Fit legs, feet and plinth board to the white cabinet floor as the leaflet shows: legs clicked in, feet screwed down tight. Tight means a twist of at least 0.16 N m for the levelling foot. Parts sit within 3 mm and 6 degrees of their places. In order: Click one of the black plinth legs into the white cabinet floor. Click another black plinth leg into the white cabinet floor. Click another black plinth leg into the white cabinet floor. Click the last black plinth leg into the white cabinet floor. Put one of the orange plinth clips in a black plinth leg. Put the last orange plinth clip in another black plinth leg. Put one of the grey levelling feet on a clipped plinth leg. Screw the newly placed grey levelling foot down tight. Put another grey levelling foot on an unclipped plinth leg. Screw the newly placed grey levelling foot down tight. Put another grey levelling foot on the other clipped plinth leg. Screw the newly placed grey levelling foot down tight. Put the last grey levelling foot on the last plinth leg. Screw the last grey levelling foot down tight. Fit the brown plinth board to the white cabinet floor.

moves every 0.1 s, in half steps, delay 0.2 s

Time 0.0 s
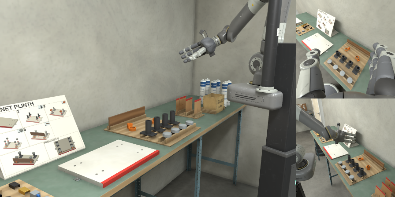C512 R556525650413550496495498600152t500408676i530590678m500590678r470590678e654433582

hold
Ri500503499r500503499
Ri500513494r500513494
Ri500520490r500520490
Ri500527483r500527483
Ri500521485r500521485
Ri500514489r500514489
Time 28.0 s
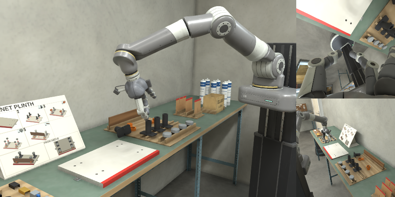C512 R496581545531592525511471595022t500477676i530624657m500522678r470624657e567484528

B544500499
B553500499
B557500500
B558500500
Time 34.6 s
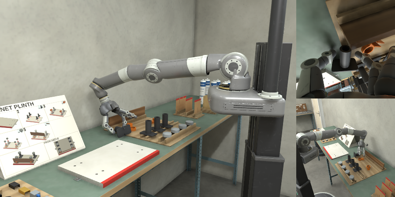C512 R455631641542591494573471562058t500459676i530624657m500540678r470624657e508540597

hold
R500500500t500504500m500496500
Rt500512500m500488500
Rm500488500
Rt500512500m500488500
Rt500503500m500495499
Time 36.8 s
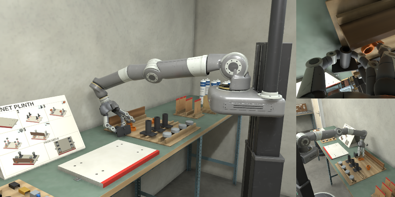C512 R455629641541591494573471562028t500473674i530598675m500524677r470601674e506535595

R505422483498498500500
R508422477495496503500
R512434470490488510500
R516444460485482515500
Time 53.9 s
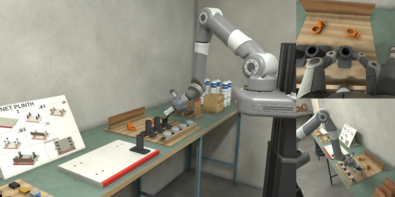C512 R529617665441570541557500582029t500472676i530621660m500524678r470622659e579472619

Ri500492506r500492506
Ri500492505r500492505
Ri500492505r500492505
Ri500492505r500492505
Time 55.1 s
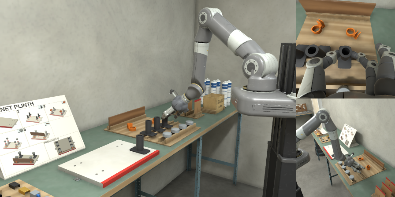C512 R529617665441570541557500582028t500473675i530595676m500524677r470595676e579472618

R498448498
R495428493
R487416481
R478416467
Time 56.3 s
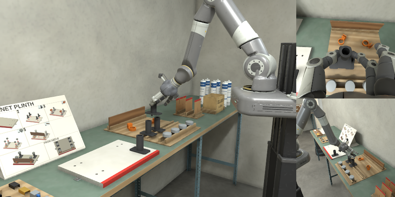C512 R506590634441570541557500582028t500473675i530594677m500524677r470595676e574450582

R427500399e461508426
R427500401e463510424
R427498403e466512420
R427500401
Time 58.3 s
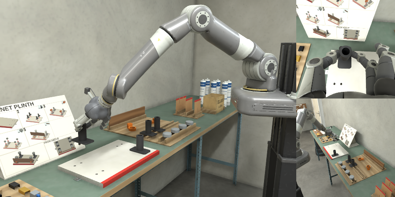C512 R428597528442570541557499582028t500473675i530594677m500524677r470594676e541488520

R496556497
R500536500
R502518500
hold
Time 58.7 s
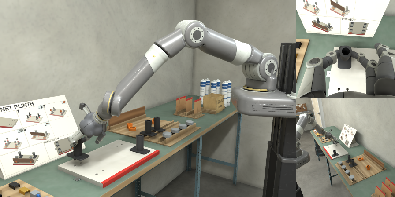C512 R426610525441570541557499582028t500473675i530594677m500524677r470594676e538498517

hold
hold
hold
hold
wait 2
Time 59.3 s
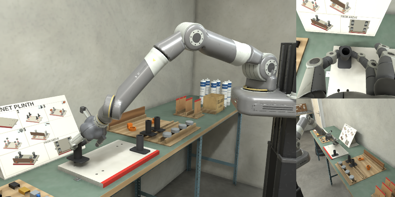C512 R426612525441570541556500583028t500473675i530594677m500524677r470594676e538498517

R500500500
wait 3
R500506500
R498512500500502498500
R498514500
R498514500
R502516500
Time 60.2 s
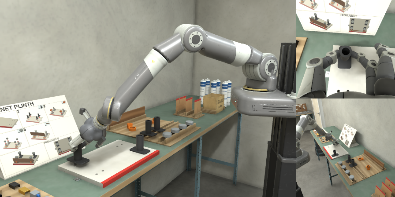C512 R425614525442570541557499582028t500473675i530594677m500524677r470594676e537500517

R502516498m500449470
R500514498
R500510500
R500506500
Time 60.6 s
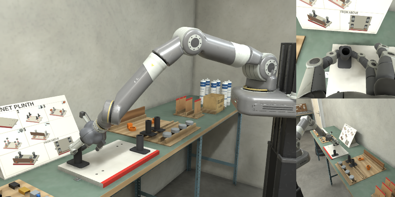C512 R426618525442570541557499582028t500473675i530594677m500524677r470594676e537503516

R500506500500500500500
hold
hold
R502512500
R502518500
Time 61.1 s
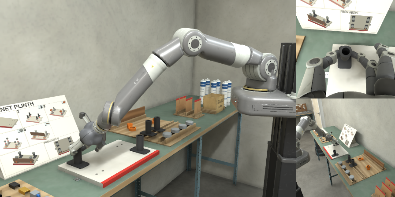C512 R425618525441569542557499582028t500473675i530594677m500524677r470594676e537503516

R502524500
R502532500
R502538500
R502542500
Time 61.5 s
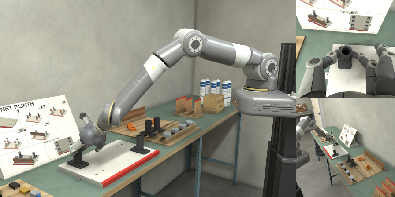C512 R425618525440569542557499582027t500474675i530594677m500524677r470594676e536505515

hold
hold
R500534502
hold
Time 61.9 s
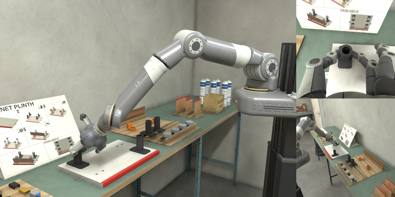C512 R426619524440568542557499582026t500475674i530594677m500524677r470594676e536506515

hold
R500522502
R500512502
R500502502
R500492502
R500492502
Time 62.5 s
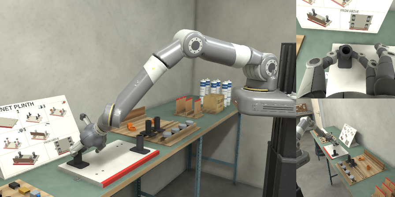C512 R426619524441569542557499582026t500474674i530594677m500524677r470594676e536504516

hold
hold
R498496502t500517494m500472489
R498498502t500500499m500499500
Rt500498500m500501500
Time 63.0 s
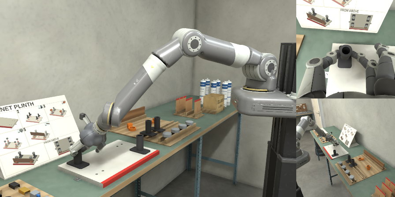C512 R426619524442570541557499582027t500474675i530594677m500524677r470594676e536504516

Rt500498500m500502500
R500500502t500497500m500502500
Rt500492500i500509496m500508499r500509496
Rt500481501i500519490m500518500r500519490
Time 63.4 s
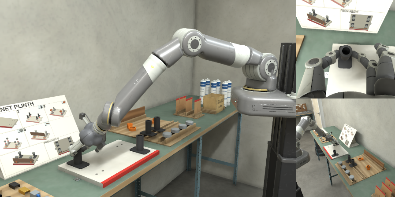C512 R425618525441570541557499582034t500471675i530594677m500528678r470594676e536504516

Rt500477501i500519489m500522500r500520488
Rt500483500i500515490m500515500r500516489
Rt500491500i500511491r500512490
Rt500497500i500510492r500509493
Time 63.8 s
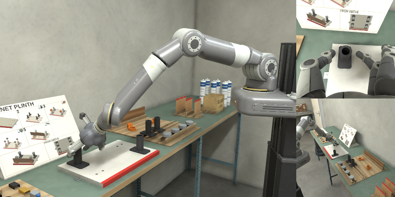C512 R426618525441570541557499582074t500451676i530614666m500548678r470615665e536504516

R502494498i500507494
R505482497r500503498
R513462494i500501499
R523438496i500503497
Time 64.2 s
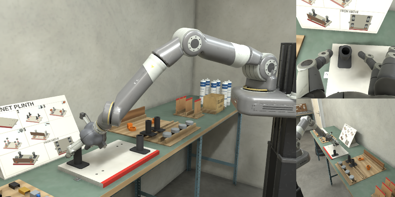C512 R426617524441570541557499582078t500448676i530622659m500550678r470624657e537502516

R535432511
R549446534
R560468562e536432503
R569486586500500498500i500504496e535440500
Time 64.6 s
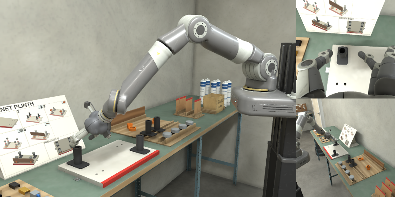C512 R434604527441570541557500582078t500448676i530622659m500550678r470624657e543487517

R575498598e533450500
R575502598498500498500e529462497
R572502595e522468502
R567502590500502498500e511466529
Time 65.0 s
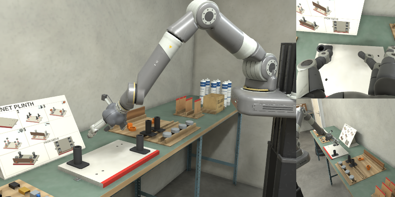C512 R450603547441570540556500583078t500448676i530622659m500550678r470624657e551476516

R563502585e501464557
R568502592
R573502597498500498500
R577502600
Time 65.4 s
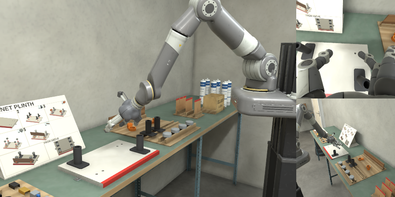C512 R465603567442571541557499582078t500448676i530622659m500550678r470624657e552468527

R577502602
R577502602
R577500602498500498500
R577500602
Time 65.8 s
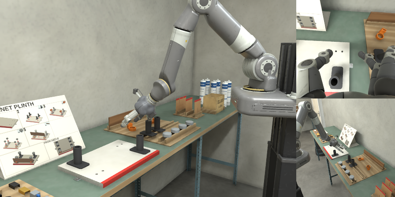C512 R482603590443571540557499582078t500448676i530622659m500550678r470624657e553461549

R576500602
R578502602498498500500
R577502600
R576502602498500498500
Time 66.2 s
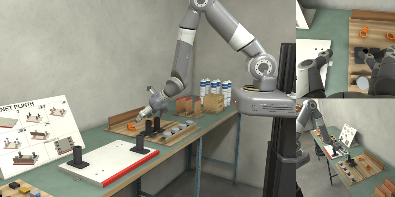C512 R499603612443572539556500583078t500448676i530622659m500550678r470624657e559458570

R575502600
R569500590e538500566
R559500576
R541500552
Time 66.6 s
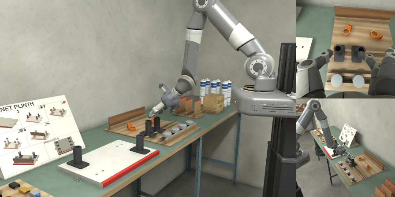C512 R516604634444573538556500583078t500448676i530622659m500550678r470624657e568457588

R525500531e523500531
R510500514
R503500507
hold
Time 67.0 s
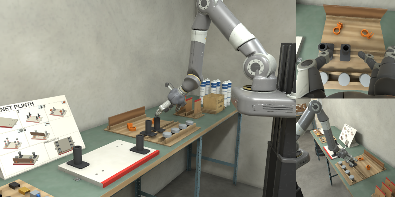C512 R522604642444573538556500583078t500448676i530622659m500550678r470624657e573457595

hold
hold
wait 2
R494506501t500508500i500503498m500492500
R489514504t500512500m500488500
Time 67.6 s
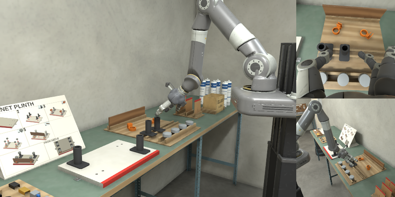C512 R522604642444573538556500583078t500448676i530622659m500550678r470624657e573457595

R482528511t500512500m500488500
R475538514498502498500t500512500m500488500
R477542514t500512500m500488500
R484540509t500512500m500488500
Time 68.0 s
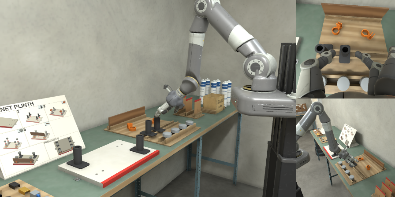C512 R518610644444574538557500582054t500460676i530624657m500537678r470624657e568462598

R491532506t500512500m500489500
R495522503t500505499i500499501m500494499
Rt500514495i500495505m500478492r500497502
R500504500t500526489i500493506m500460480r500494505
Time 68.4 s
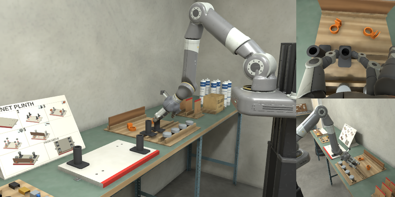C512 R515617646445574538557500582032t500471676i530624657m500526678r470624657e564469601

Rt500533484i500493506m500452472r500493506
Rt500532485i500492506m500453473r500492506
Rt500533485i500492506m500451473r500492506
Ri500492506r500492506
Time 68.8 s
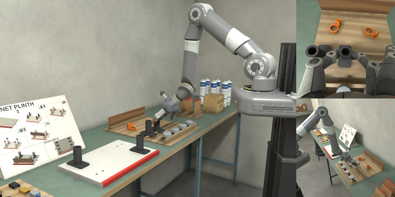C512 R515617646445574538557500582028t500473675i530617664m500524677r470617664e563469601

Ri500492505m500451472r500492505
Ri500493505r500492505
Ri500495503r500493504
Ri500496502r500493504
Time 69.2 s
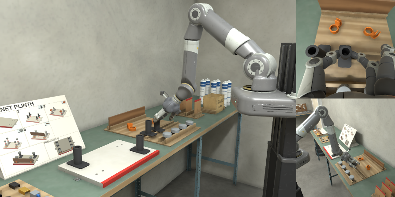C512 R515617646445574538557500582027t500473675i530607671m500524677r470607671e563469601

Ri500499500r500494503
Ri500498501r500495502
Ri500496502r500496502
Rr500496502
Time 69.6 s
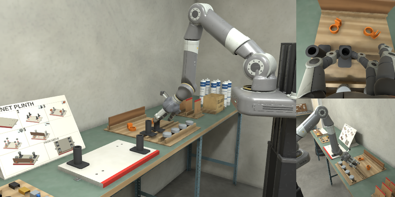C512 R515617646445574538557500582027t500473675i530604672m500524677r470599674e563469601

R500498500
R500488500i500497501
R500472500
R498446498i500497501r500499500
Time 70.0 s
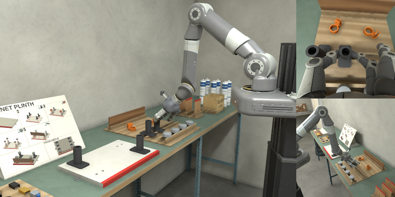C512 R516616646445574538557500582027t500473675i530599675m500524677r470596676e564468601

R495424493i500497501e536440458
R485414481
R470414466
R452432442
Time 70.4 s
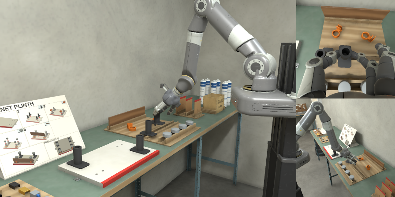C512 R514601644445574538557500582027t500473675i530595676m500524677r470594676e571456592

R437454421
R426478409
R420494404
R421500402
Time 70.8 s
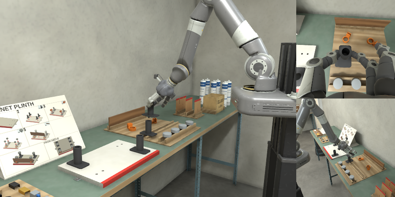C512 R501590628445574538557500582027t500473675i530595676m500524677r470595676e572449576

R422500404e459516407
R424498404e464518408
R424498404e472520421
R426506407e469526425
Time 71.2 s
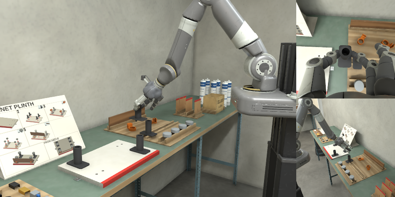C512 R484590606445574538557500582027t500473675i530595676m500524677r470595676e563452556

R429516411e467536416
R441538424e460548429
R456558443502500502500e454556455
R475570471e452554485
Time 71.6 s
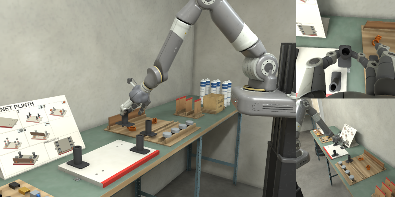C512 R468594587445574538557500582027t500473675i530595676m500524677r470595676e556460539

R488572488e454550506
R497558495e464538516
R500540500e479526514
R504520501e490514510
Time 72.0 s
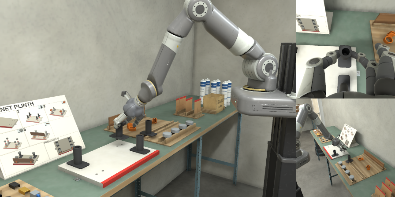C512 R464609582445574539557500582027t500473675i530595676m500524677r470595676e546471537

Re497502506
hold
R500500500
hold
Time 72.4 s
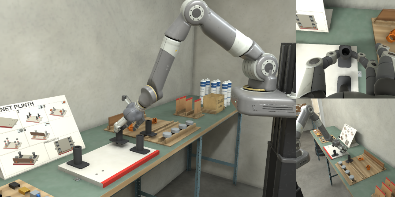C512 R465612583444573539557500582027t500473675i530595676m500524677r470595676e545473538

R500500500
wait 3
R502504500
R502510500500502498500
R502514500
R500516498
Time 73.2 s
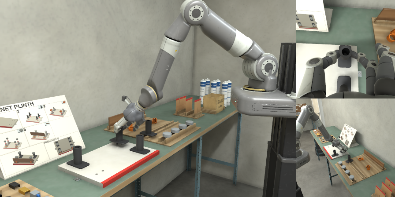C512 R465613583445574539557499582027t500473675i530595676m500524677r470595676e544474538

R502516502
R500514502
R500512500
R500510498
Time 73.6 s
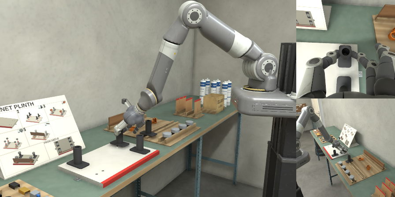C512 R465617583445574539558499582027t500473675i530595676m500524677r470595676e542476538

R502506500
R502506500
hold
hold
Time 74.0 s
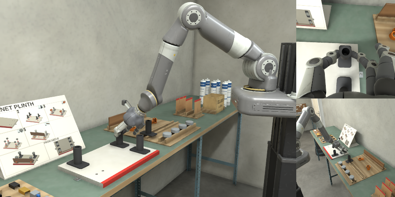C512 R465617583445574539558499582027t500473675i530595676m500524677r470595676e542477539

R502512500
R502518500
R502524500
R502532500
R502538500
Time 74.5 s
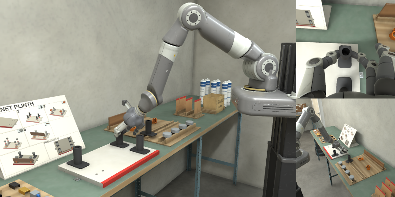C512 R465618583444573540558500582027t500474674i530595676m500524677r470595676e541478539

R502540500
R500534502
hold
hold
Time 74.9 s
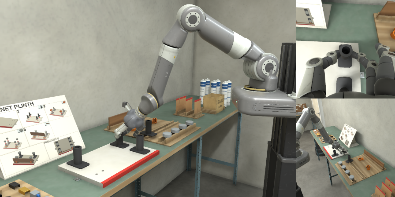C512 R465620582444573540558500582026t500474674i530595676m500523676r470595676e540479539

R498518502
R497510504
R497500504
R497492504498500498500
R497492504
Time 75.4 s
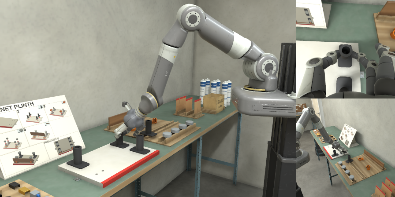C512 R465619582445574540558499582026t500474674i530595676m500523676r470595676e541478539

hold
hold
R497496504t500517494m500474490
R497498504t500500499m500499500
Rt500499500m500501500
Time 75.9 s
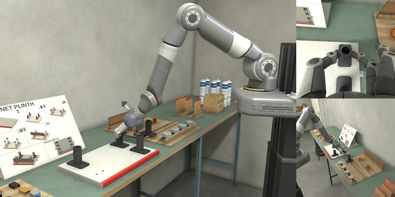C512 R465619582446574539558499582026t500474674i530595676m500523676r470595676e541478539

R497500504t500498500m500502500
Rt500497500m500503500
Rt500492500i500509496m500508500r500509496
Rt500480501i500517491m500520501r500519490
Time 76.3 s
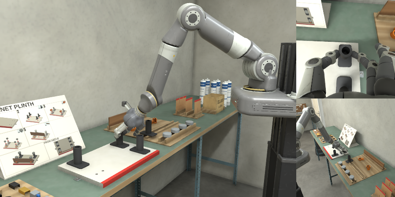C512 R465619582446574539558499582033t500471674i530595676m500527677r470595676e541478539

R500500500t500478501i500517490m500522501r500520489
Rt500484501i500516489m500516501r500515490
Ri500514489m500507500r500509493
Ri500511492
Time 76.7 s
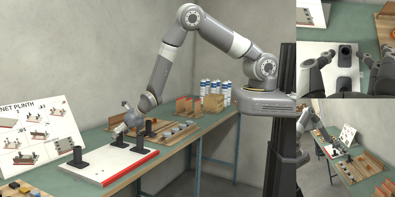C512 R465619583446574539558499582073t500451676i530613666m500548678r470616665e541478539

R502496500i500507495r500505496
R505486497r500505496
R509468494r500505496
R518446493r500505496
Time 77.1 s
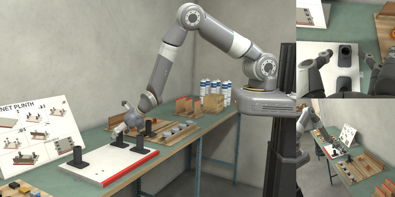C512 R465618582445574539558499582078t500448676i530624657m500550678r470620661e542477539

R528436501i500502498
R541442518i500502498
R555460541500500500500r500502498
R567482567
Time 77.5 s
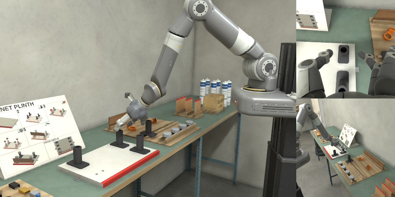C512 R472605583445574539557499582078t500448676i530623659m500550678r470623659e550465539

R576496581500498502500e519476583
R579502588i500503497e518482587
R579504586e520486589
R579504586500500502500
